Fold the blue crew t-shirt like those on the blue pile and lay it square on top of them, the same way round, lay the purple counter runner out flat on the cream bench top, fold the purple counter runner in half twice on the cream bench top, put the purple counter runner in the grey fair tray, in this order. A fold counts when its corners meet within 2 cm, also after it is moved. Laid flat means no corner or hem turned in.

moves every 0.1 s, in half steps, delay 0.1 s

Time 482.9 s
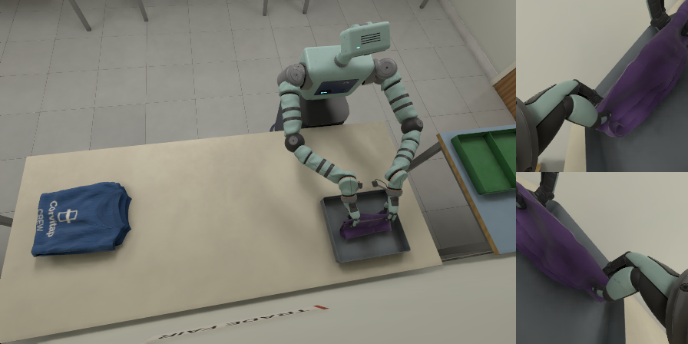C566 R626783317507596472525471407005t513533603i517550605m503550605e560750400 L668783323502596471495529596002t514465602i517449605m504450605e703746424

R496504522508500502500 L496504520510500500500
R496504520508500502500 L496504522510500500500
R496504520510500502500 L498502522510500500500t501485494
R496504522510500504500 L498502520510500502500
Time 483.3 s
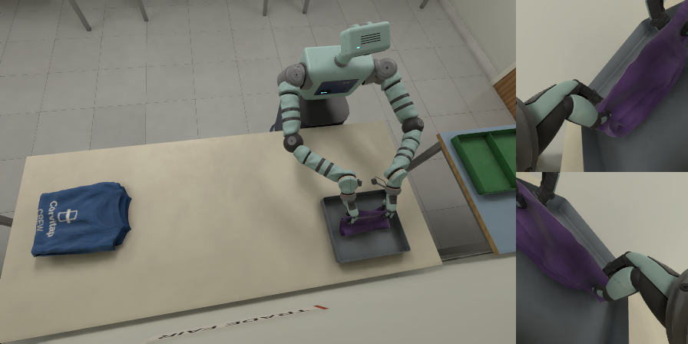C566 R625785321506598480525479406005t513533603i517550605m503550605e559751400 L667785328501598480495520598002t514465602i517449605m504450605e704746424

R496502520510500504500 L496504520510500502500i500514495
R496502520510500502500 L496504520510500500500t501485493m500506497
R496504520508500502500 L496504518508500500500i500515494
R496504518508502502500 L498502518508500500500m500507497
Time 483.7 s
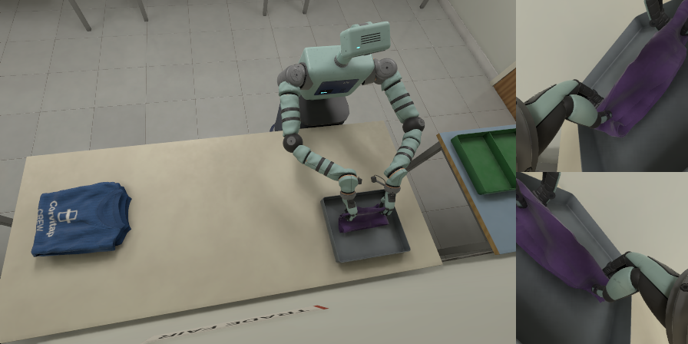C566 R625787325503599486526486404005t513533603i517550605m503550605e558752400 L667787332501599486495514599002t514465603i517449605m503450605e705746425

R498502514508502502500 L498502514506500500500
R498500510 L498500510504500500500
hold
hold
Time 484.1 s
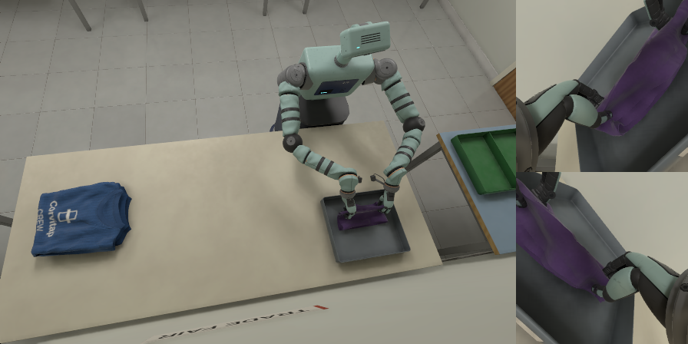C566 R625788328502600491525491404005t513532603i517550605m503550605e558752400 L667788334500600491495509599002t515465603i518450605m503451605e705746425

hold
R500496502502500500500 L500496502502500500500t500484493
R500496498504500500500 L500496498504500500500
R500496496506500502500 L500496496506500500500
R500496494506500502500 L500496494506500500500
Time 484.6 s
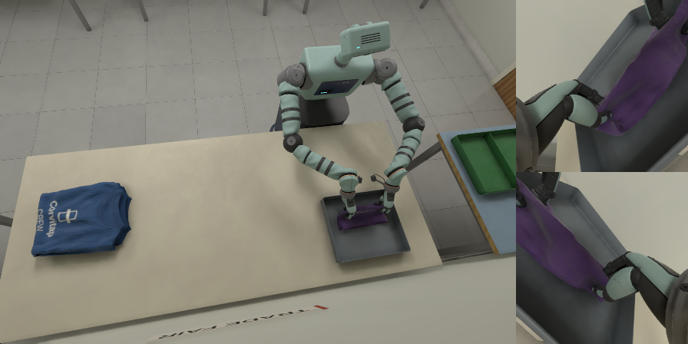C566 R625788327502600493525493403005t513532603i517550605m503550605e560751400 L667788334500600493495507600002t515465603i518450605m503451605e704746424

R500494492506500502500t502517493 L500496494508500500500
R500496494508500502500 L500496494508500500500
R500496494508500502500 L500496494508500500500
R500496494508500502500 L502496494506500500500
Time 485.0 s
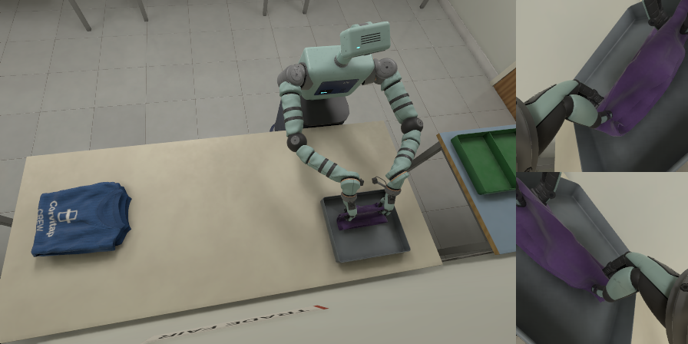C566 R625788325500600499525499403005t513532603i517550605m503549605e565748399 L667788332500600499495501600002t515465603i518450605m503451605e700744422

R500498496506500502500 L502498494506500500500
R500500496506500502500 L500500496508500500500
R498502496508500502500 L500502496508500500500
R498504498508500502500 L500504496506500500500
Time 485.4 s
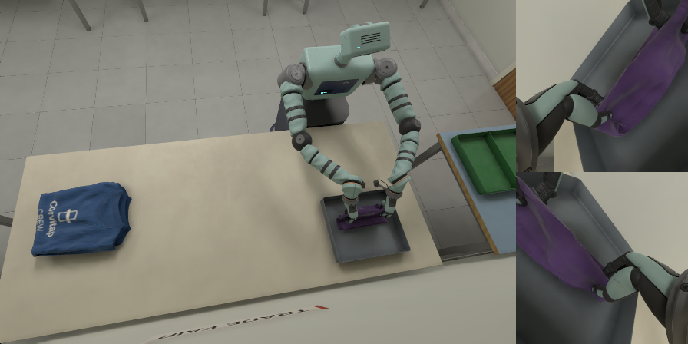C566 R625788324499600504525504403005t513532603i517550605m503549605e569746399 L667789330500600505495495600002t515465603i518450605m503451605e696743420

R498508498 L500506498506500500500
R500508498504500502500 L500508498
R498506500 L500506500502500500500
R498504504 L500504502502500500500
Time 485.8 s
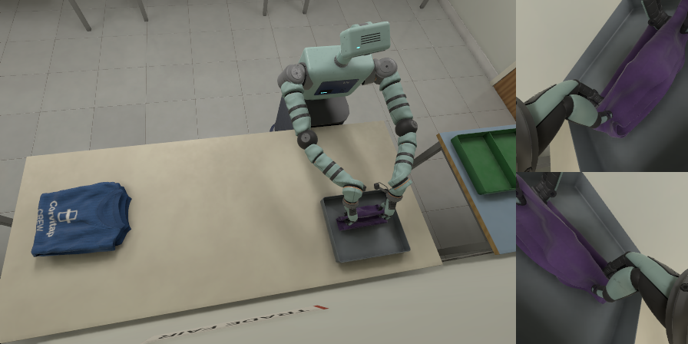C566 R625791322497599510525510404005t513532603i517549605m503549605e576743400 L667791329499600509495491599002t515465603i518450605m503451604e691743419

R498500504 L500502502
Ri500487495
hold
hold
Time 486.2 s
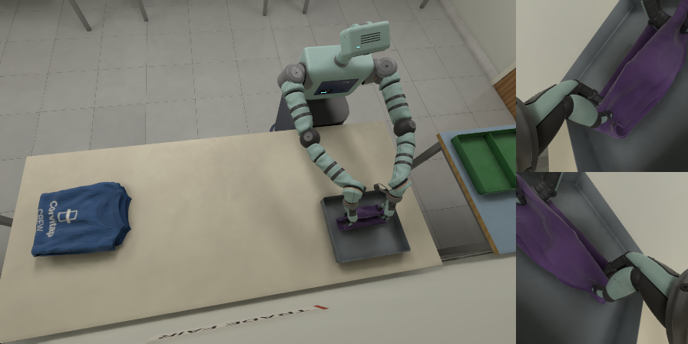C566 R625791322497600510525510404005t513532603i517549605m503549605e576743401 L667791329499599510495490599002t515466603i518450605m503452604e690743418

R498494506498500498500 L500496504498500500500
R498490506494500498500 L500492506494500498500
R496484506490500498500 L500486508488500498500
R496480510486500496500 L500480508484500500500e532498508
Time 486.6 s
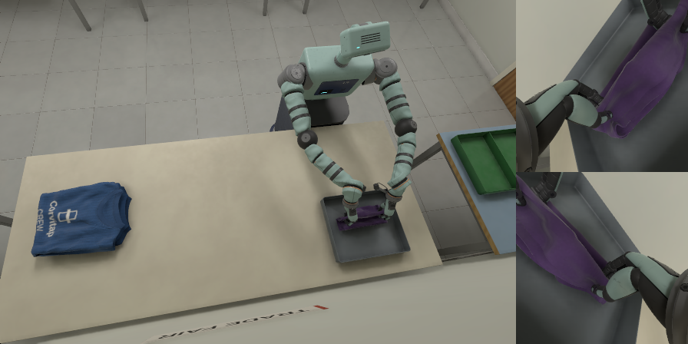C566 R625791322498600507525507403005t513532603i518549605m503549605e574744400 L667791329500600507495493600002t515466603i518450605m503452604e692743419

R498476510484500496500 L500476508484500500500
R498474506484500496500 L500474506482500500500
R498474502482500494500 L500472502482500500500
R498474498482500494500e480498496 L500474498482500500500
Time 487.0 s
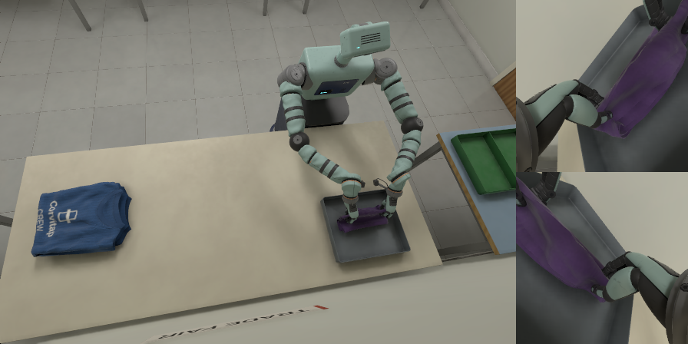C566 R625785323502600492525492404005t513532603i518549605m503549605e564748399 L668785329501600492495508600002t515465603i518450605m503451604e701743422

R498472492482500496500 L500472492482500500500
R500472488482500496500 L500472488482500500500
R502474486484500496500 L502472486482500500500
R502476486486500496500 L502474486484500498500
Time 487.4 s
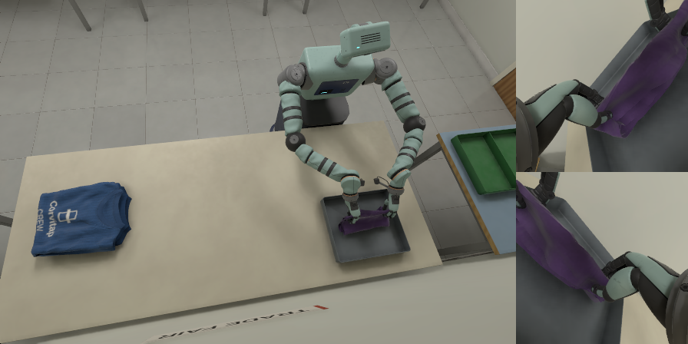C566 R626780319505598480525479405005t513532603i518549605m503549605e561747399 L668780325501598479495521598002t515465603i518450605m503451604e703742423

R500480490488500496500 L502480490488500498500
R498484494492500498500 L500486494492500500500
L500490498
R500494502498500500500m501493497 L500494502498500500500
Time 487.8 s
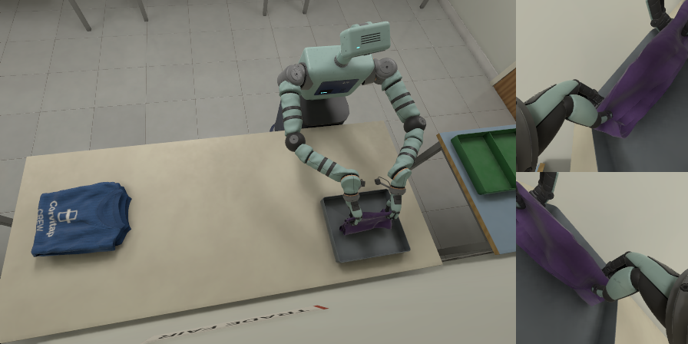C566 R626777317506596474524473407005t513532603i518550605m503549605e560747399 L668777323501596473495527596002t515465603i518450605m503451605e703742423

hold
hold
hold
hold
B503500499
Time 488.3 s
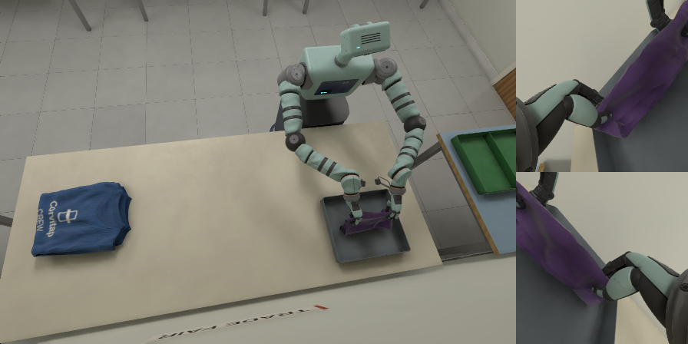C566 R626777317506596473524473407005t513532603i518550605m504550605e561747399 L668777323501596473495528596002t515465603i518450605m503451605e704742423

B510501498
B515502497
L500502496 B513502497
hold
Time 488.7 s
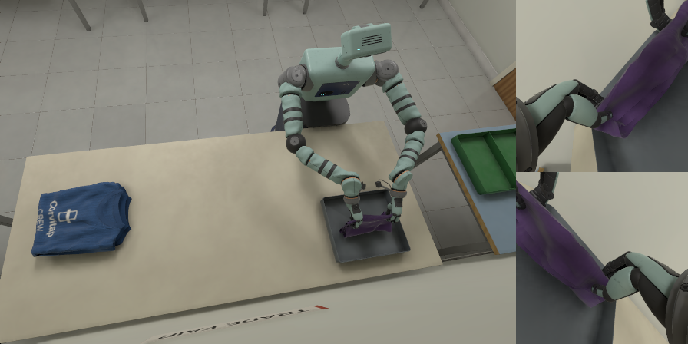C566 R626778311506596474524473407005t513532603i518550605m504550605e561747394 L668778317501596473496527596002t515465603i518450605m503451605e704742417

hold
hold
hold
R498502500
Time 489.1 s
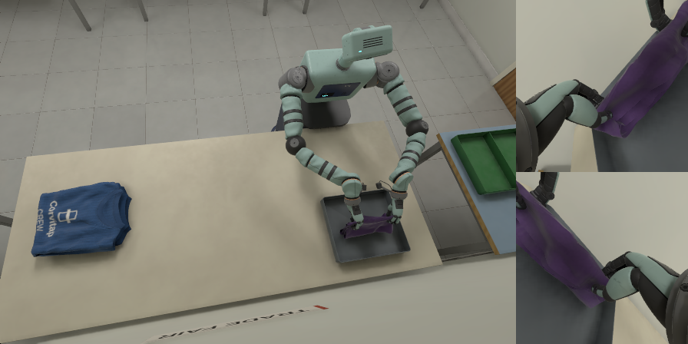C566 R626776312506596473524472407005t513532603i518550605m504550605e561747394 L668776318501596472496528596002t515465603i518450605m503451605e704742418

hold
hold
hold
hold
